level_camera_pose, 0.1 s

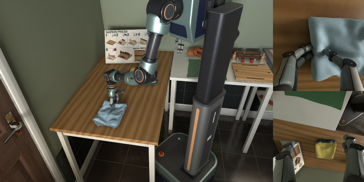R 284 708 1492, -19 98 5, 3 6 -100, 126, tips 0 -75 146, 12 74 147, -12 74 146. L -202 938 1100, -1 100 -5, -24 -5 -97, 30, tips 0 25 145, 12 -22 146, -12 -22 146. Base. Camera 1740, -3 60 80, 100 5 0
R571677623481598505503506400126t500500500i500500500m500500500 L450734525499600495476495403030t500500500i500500500m500500500 B500500500

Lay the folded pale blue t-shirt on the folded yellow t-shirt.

L450735524499600495476495403022t500497501i500505500m500505500
